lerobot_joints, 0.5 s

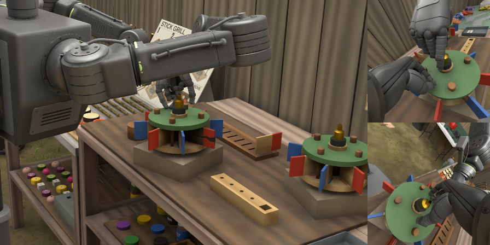R joints 103 34 -106 101 119 -56 -42, 461 -36 194, 2 -12 -99, -16 98 -13, 42, tips 12 2 104, 13 76 105, 5 37 62, -8 34 55, -18 33 50. L joints 97 42 -111 108 97 -29 27, 477 23 154, -27 -32 -91, -74 67 -1, 0, tips 16 -33 103, 14 -45 103, 6 -37 60, -8 -34 54, -18 -33 48. Torso joints 713. Base. Camera -557 -1137 705, 64 68 -36, 74 -68 3
{"right_j1.pos": 103.5, "right_j2.pos": 33.5, "right_j3.pos": -105.7, "right_j4.pos": 100.9, "right_j5.pos": 119.0, "right_j6.pos": -56.2, "right_j7.pos": -41.9, "right_grip.pos": 52, "right_thumb_x.pos": 12.3, "right_thumb_y.pos": 1.9, "right_thumb_z.pos": 104.4, "right_index_x.pos": 12.8, "right_index_y.pos": 76.4, "right_index_z.pos": 105.1, "right_middle_x.pos": 5.4, "right_middle_y.pos": 37.0, "right_middle_z.pos": 62.2, "right_ring_x.pos": -8.0, "right_ring_y.pos": 34.3, "right_ring_z.pos": 55.0, "right_little_x.pos": -18.0, "right_little_y.pos": 33.1, "right_little_z.pos": 49.6, "left_j1.pos": 97.2, "left_j2.pos": 41.6, "left_j3.pos": -110.8, "left_j4.pos": 108.2, "left_j5.pos": 97.3, "left_j6.pos": -29.4, "left_j7.pos": 27.2, "left_grip.pos": 0, "left_thumb_x.pos": 16.4, "left_thumb_y.pos": -32.6, "left_thumb_z.pos": 102.6, "left_index_x.pos": 14.1, "left_index_y.pos": -45.3, "left_index_z.pos": 102.9, "left_middle_x.pos": 5.6, "left_middle_y.pos": -36.7, "left_middle_z.pos": 60.3, "left_ring_x.pos": -8.1, "left_ring_y.pos": -34.4, "left_ring_z.pos": 53.5, "left_little_x.pos": -17.5, "left_little_y.pos": -32.8, "left_little_z.pos": 48.5, "t1.pos": 712.5, "forward.pos": 0.0, "left.pos": 0.0, "turn_left.pos": 0.0}

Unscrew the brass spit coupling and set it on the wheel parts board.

{"right_j1.pos": 104.8, "right_j2.pos": 40.6, "right_j3.pos": -106.9, "right_j4.pos": 107.1, "right_j5.pos": 116.5, "right_j6.pos": -55.0, "right_j7.pos": -37.8, "right_grip.pos": 52, "right_thumb_x.pos": 12.3, "right_thumb_y.pos": 2.0, "right_thumb_z.pos": 104.4, "right_index_x.pos": 12.8, "right_index_y.pos": 76.3, "right_index_z.pos": 105.2, "right_middle_x.pos": 5.4, "right_middle_y.pos": 37.0, "right_middle_z.pos": 61.8, "right_ring_x.pos": -8.0, "right_ring_y.pos": 34.3, "right_ring_z.pos": 55.0, "right_little_x.pos": -17.9, "right_little_y.pos": 33.1, "right_little_z.pos": 49.5, "left_j1.pos": 96.5, "left_j2.pos": 41.3, "left_j3.pos": -111.4, "left_j4.pos": 108.0, "left_j5.pos": 96.5, "left_j6.pos": -28.9, "left_j7.pos": 27.4, "left_grip.pos": 8, "left_thumb_x.pos": 12.9, "left_thumb_y.pos": -26.0, "left_thumb_z.pos": 104.6, "left_index_x.pos": 12.6, "left_index_y.pos": -53.1, "left_index_z.pos": 105.4, "left_middle_x.pos": 5.6, "left_middle_y.pos": -36.6, "left_middle_z.pos": 60.4, "left_ring_x.pos": -8.1, "left_ring_y.pos": -34.4, "left_ring_z.pos": 53.6, "left_little_x.pos": -17.2, "left_little_y.pos": -32.7, "left_little_z.pos": 48.5, "t1.pos": 711.9, "forward.pos": 0.0, "left.pos": 0.1, "turn_left.pos": 0.0}
